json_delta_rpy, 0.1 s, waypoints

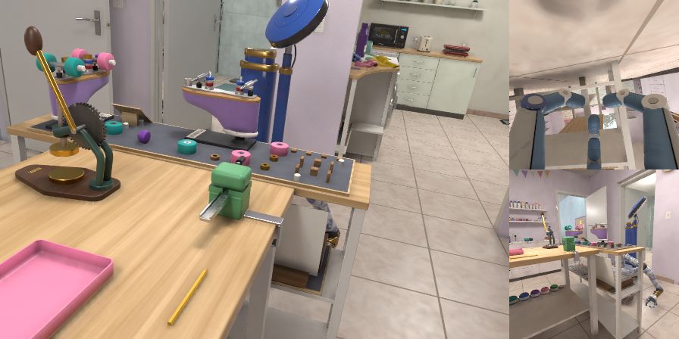R 111 469 122, 91 0 -42, 27 77 58, 29, tips 0 -23 132, 19 11 132, -19 11 132. Base. Camera 1644 563 1246, -88 -26 -39, -32 94 10

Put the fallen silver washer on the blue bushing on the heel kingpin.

{"arm": {"position": {"x": -0.1, "y": 0.1, "z": -12.0}, "rotation": {"roll": -0.1, "pitch": -0.1, "yaw": 0.1}, "thumb": {"thumb_x": 0.0, "thumb_y": 0.7, "thumb_z": 0.0}, "index": {"index_x": -0.2, "index_y": -0.1, "index_z": 0.0}, "middle": {"middle_x": -0.1, "middle_y": -0.6, "middle_z": -0.1}}, "base": {"forward": 0.1, "left": -0.2, "turn_left": 0.0}}
